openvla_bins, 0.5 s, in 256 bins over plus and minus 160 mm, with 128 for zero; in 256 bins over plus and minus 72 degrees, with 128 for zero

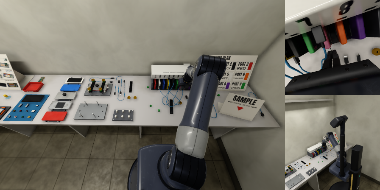R 338 -52 942, 0 49 87, 100 1 -1, 6. Base. Head 0 52. Camera 1541, 0 -61 -79

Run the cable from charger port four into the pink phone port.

128 119 134 128 128 128 0 128 128 128 128 128
